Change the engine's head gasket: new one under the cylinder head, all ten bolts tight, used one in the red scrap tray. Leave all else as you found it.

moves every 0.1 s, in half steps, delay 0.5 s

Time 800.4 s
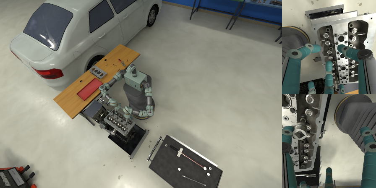C559 R392881415513599505576486564142t500413645i571541647m429541647e340826468 L421876377490598485475483405045t500530647i526485646m474485646e493842383

R449496531
R449498533
R443498528t500494498
R438494506t500492497
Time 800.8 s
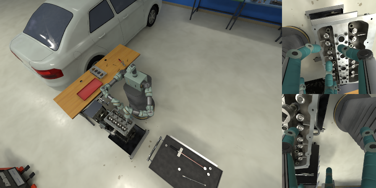C559 R400882417513599505575486564142t500419647i571541647m429541647e344826465 L422876377490598485475483405045t500530647i526485646m474485646e493842383

R444490488t500497498
R464490482
Rt500501500
R498496498
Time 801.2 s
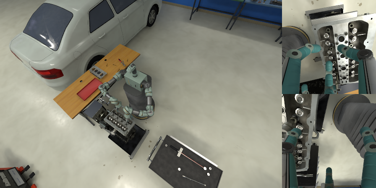C559 R392882423514599505575486565142t500423649i571541647m429541647e338826471 L422876377490598485475483405045t500530647i526485646m474485646e493842383

hold
hold
R497468510
R492442521
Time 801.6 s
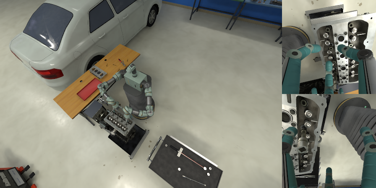C559 R383881421514599506575486564142t500417646i571541647m429541647e334826475 L421876377490598485475483405045t500530647i526485646m474485646e493842383

R464440538
R433466555 L495496509498502500500
R406490564 L467496528498512498500
R398498567 L431496551498522496500
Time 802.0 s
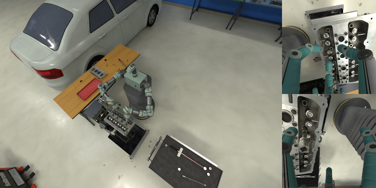C559 R383881421514599505575486564142t500418646i571541647m429541647e334826475 L421876377490598485475483405045t500530647i526485646m474485646e493842383

R398500567 L405494568497530494500
R400500567 L399494573497534494500
R400498567 L401494573495534494500e387500518
R402498567 L403494572496534496500e384508526
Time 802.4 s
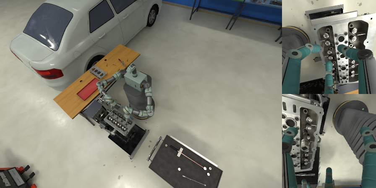C559 R376873427513599505575486564142t500418646i571541647m429541647e330820481 L421876378490598485475483405045t500530647i526485646m474485646e493842383

R402498567e468520582 L403494572496534496500
R408498562 L403494572498534496500
R436498543 L403496570498534496500
R468496521 L408496566498532496500
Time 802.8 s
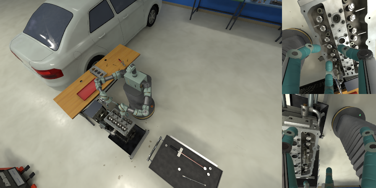C559 R358873438514599505575486564142t500418646i571541647m429541647e320821496 L406876388491599485458483411045t500530647i526485646m474485646e479840383

L437496547498522498500
L472496523498512500500
hold
hold
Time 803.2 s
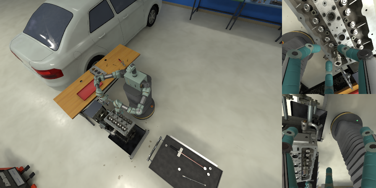C559 R341873449514599505575486564142t500418646i571541647m429541647e314824512 L388875401491598485440483422045t500530647i526485646m474485646e459840388

hold
hold
R502498502
R504498502
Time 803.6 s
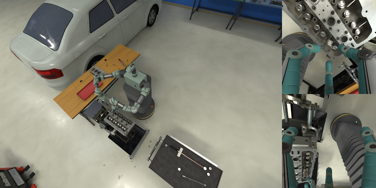C559 R338873451514599505575486564142t500418646i571541647m429541647e313824515 L378875408491598485431483430045t500530647i526485646m474485646e446840394

R508498499 L506498499
hold
hold
hold
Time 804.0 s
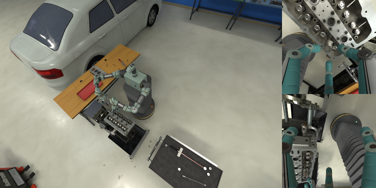C559 R339873451514599505575486564142t500418646i571541647m429541647e313824515 L378875408490598485430483430045t500530647i526485646m474485646e446840394

hold
L502508500
L502520498
L502532498
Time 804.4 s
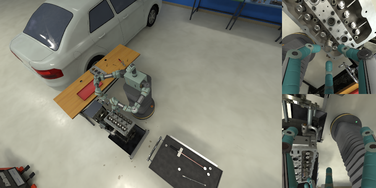C559 R339873450514599505575486564142t500418646i571541647m429541647e313824515 L378875408490598485430482430045t500530647i526485646m474485646e447840394

L502534498
L502532498
L502530498
L502520498
hold
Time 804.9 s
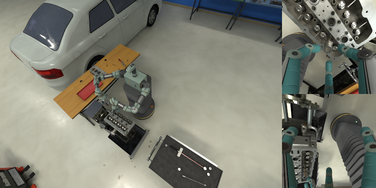C559 R339873451514599505575486564142t500418646i571541647m429541647e313824515 L378876408490598485430483430045t500530647i526485646m474485646e447841394

hold
hold
hold
hold
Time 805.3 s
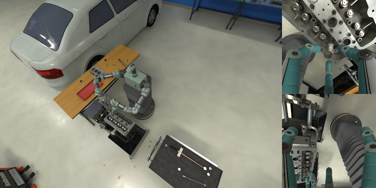C559 R339873450514599505575486564142t500418646i571541647m429541647e313824515 L378883407490598485430483430045t500530647i526485646m474485646e447847395

hold
L506496501
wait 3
L502498500t500495499i497502500m503502500
Lt500487499i490506500m509506500
Li490506500m509506500
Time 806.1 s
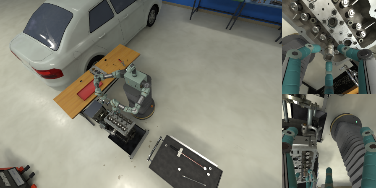C559 R339873450514599505575486564142t500418646i571541647m429541647e313824515 L378884407490598485430483430045t500530647i526485646m474485646e447848395

Lt500496500i491505500m509505500
Lt500497500m504502500
Lt500500501i499500500m500499500
Lt500489496i488507493m512507494
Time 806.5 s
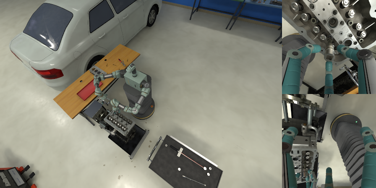C559 R339873450514599505575486564142t500418646i571541647m429541647e313824515 L378884407490598485430483430037t500525646i523487647m477487646e447848395

Lt500481490i476514484m523513485
Lt500478487i473516480m526515481
Lt500481489i477514484m523513484
Lt500482490i479514485m521513486
hold
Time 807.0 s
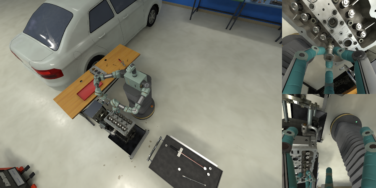C559 R339873450514599505575486564142t500418646i571541647m429541647e313824515 L378884407490598485430483430022t500519647i516491647m483490647e447848395

hold
R500496502 L504496500502486502500
R498496502 L502496498502472504500
L502494498505460506500
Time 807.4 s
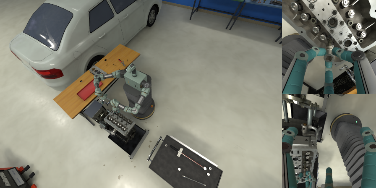C559 R339873450514599505575486564142t500418646i571541647m429541647e313824515 L378884407490598485430483430017t500516646i513491645m486491645e447848395

R500496502 L500494500505458506500
R502496502 L500496500505456508500
L502496498503456508500
L502496498503456508500
L502494498505460506500
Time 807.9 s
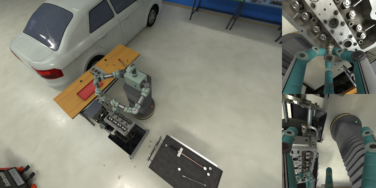C559 R339873451514599505575486564142t500418646i571541647m429541647e313824515 L378884407490598485435483426017t500517646i513491645m486491645e447847395

L502488502502472504500
L504474504e496484500
L507456507e494474501
L503444514
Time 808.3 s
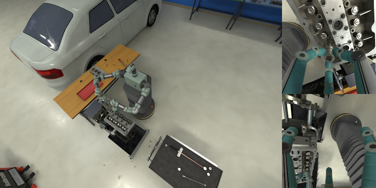C559 R338873451514599505575486564142t500418646i571541647m429541647e313824515 L377884406490598485461482410017t500517646i513491645m486491645e448844394

L473454529
L439472547
L412492561
L408500564t500481489i479515485m521514486
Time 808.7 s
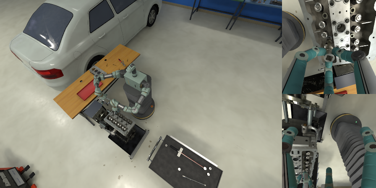C559 R338873451514599505575486564142t500418646i571541647m429541647e313824515 L377883406491598485476483405017t500517646i513491645m486491645e448841394

L436510545
L468520519500500502500
L496518500
L504510498
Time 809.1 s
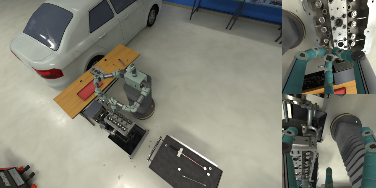C559 R339873451514599505575486564142t500418646i571541647m429541647e313824515 L373875410491598485476483405017t500517646i513491645m486491645e443835396

hold
hold
hold
hold
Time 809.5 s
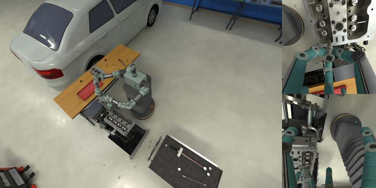C559 R338873451514599505575486564142t500418646i571541647m429541647e313824515 L360877418491598485475483405017t500517646i513491645m486491645e431835405

Li479516484m521515485
hold
R506496499
Lt500479488m522514485
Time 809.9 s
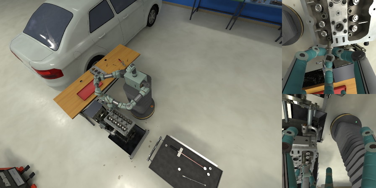C559 R339873451514599505575486564142t500418646i571541647m429541647e313824515 L360879418491598485475483405017t500517646i513491645m486491645e431837405

Li478516484m523515484
hold
hold
L504506500e496518504
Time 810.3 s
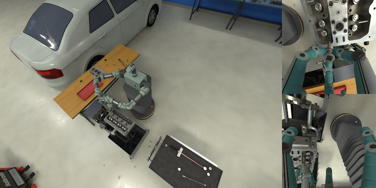C559 R338873451514599505575486564142t500418646i571541647m429541647e313824515 L360879418491598485475483405017t500517646i513492645m486492645e431837405

L502516498500500498500e497524506
L502526498e495534509
L502524498498500498500
L502516498
hold
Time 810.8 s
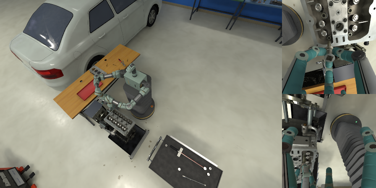C559 R339873451514599505575486564142t500418646i571541647m429541647e313824515 L360879418491598485475483405017t500517646i513492645m486492645e431837405

hold
hold
L502502500t500478487i479517484
L502508500
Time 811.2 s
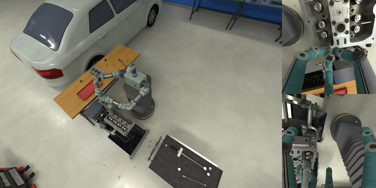C559 R339873451514599505575486564142t500418646i571541647m429541647e313824515 L360883417492598485475483405017t500517646i513492645m486492645e431841406

L502512500
L502510500
L502508500
L502506500500498500500
L502504502500492500500
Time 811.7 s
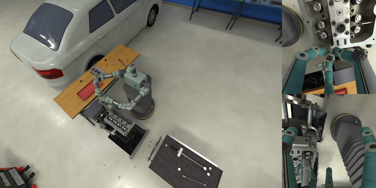C559 R339873451514599505575486564142t500418646i571541647m429541647e313824515 L360885417492598484475483405017t500517646i513492645m486492645e431842406

L502502502500486502500
L502498500502482504500
L502496498502480504500
L504496498502480504500
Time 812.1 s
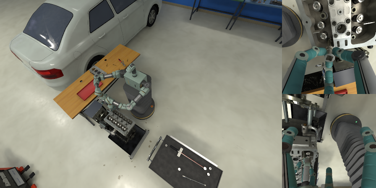C559 R339873451514599505575486564142t500418646i571541647m429541647e313824515 L360887417492598484475483405017t500517646i513492645m486492645e431844406

L506496499502480502500
L506496501502480504500
L506496503502480504500
L504498504500480504500
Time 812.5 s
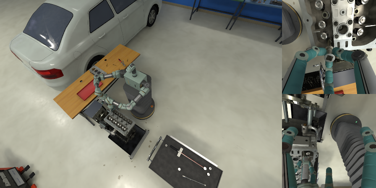C559 R339873451514599505575486564142t500418646i571541647m429541647e313824515 L359888417492598484485483403017t500517646i513492645m486492645e430844406

L502496504500480502500m522516485
L500496504502480502500
L500496502502480504500
L502498500503476506500
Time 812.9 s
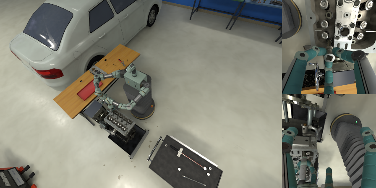C559 R339873451514599505575486564142t500418646i571541647m429541647e313824515 L360888417492599485497485401017t500517646i513492645m486491645e431843406

L504502498503470506500
L504504498503462506500
L504506498505460506500i479516485m521516485
L504502500502470504500
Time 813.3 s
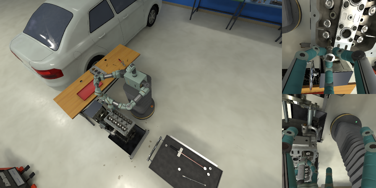C559 R339873451514599505575486564142t500418646i571541647m429541647e313824515 L359888417493599485507485401017t500517646i514493645m486492645e430842406

hold
hold
hold
Lt500483491i484512490m516512490
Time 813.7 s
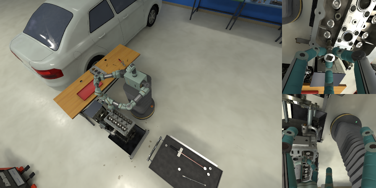C559 R339873451514599505575486564142t500418646i571541647m429541647e313824515 L359889417492599485526487404017t500517646i514493645m486492645e431841406

Lt500494497i494504497m506504497
Lt500501500i501500500m499500500
Lt500502500i502499500m498499500
Lt500503500i503499500m498499500
Lt500504500i503498500m497498500
Lt500510500i509495500m491495500
Li509495501m491495501
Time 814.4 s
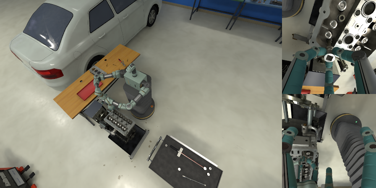C559 R339873451514599505575486564142t500418646i571541647m429541647e313824515 L359889417493599485535489407019t500519646i514492646m485491645e431840405

Li507496501
hold
L502492502i502499500
L505468506i501499500
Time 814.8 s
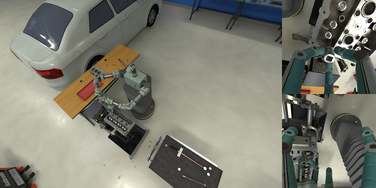C559 R339873451514599505575486564142t500418646i571541647m429541647e313824515 L359889417493599485535488407026t500522646i517490646m482489646e431840405

R508498497 L513444505500502500500e504468496
R539510484 L543442487500514500500e531476473
R573524466 L574460462498526498500
R600534453 L600478441498536496500
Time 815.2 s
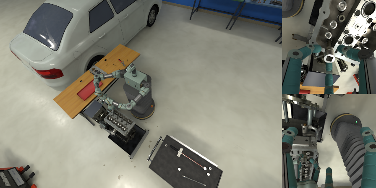C559 R339873451514599505575486564142t500418646i571541647m429541647e313824515 L359889417493599485535488407043t500530646i525486646m474485646e431840405

R607538449 L610484432497540494500
R607538451 L610484434497540494500
R602538453 L606484437495540494500e599512451
R582532461 L604484439495540494500e602516457
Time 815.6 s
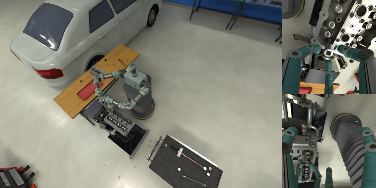C559 R343875449514599505575486564142t500418646i571541647m429541647e314825511 L364881415492599485529488405044t500530646i526485646m474485646e435836401

R555524468 L606484437495540494500e599522466
R523512471 L606482437497540494500
R505500471 L600484439497538494500
R515496470 L570490458497526494500
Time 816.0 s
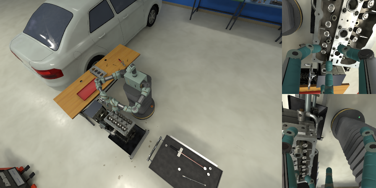C559 R359881440514599506575486564142t500418646i571541647m429541647e318827501 L381879404491598485509486401044t500530646i526485646m474485646e449836393

R539496472 L536494480
R555498470
R557498472 L500496502500500500500
R564498479t500506503
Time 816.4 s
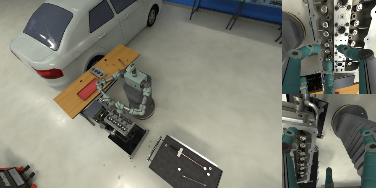C559 R368885433514599506575486564142t500418646i571541647m429541647e323830490 L401876392490598485481484403044t500530646i526485646m474485646e472839385

R564500493t500511505 L504498502
R527500511t500512506
R480496524t500506502
R447496532t500499500
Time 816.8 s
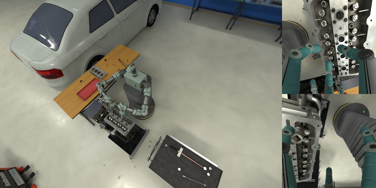C559 R373885429513599505576487563142t500411643i571541647m429541647e326830485 L405876389491598485475483405044t500530646i526485646m474485646e476839384

R439496535t500497499
R434498525t500493497
R433496513t500486495
R465498492t500480493
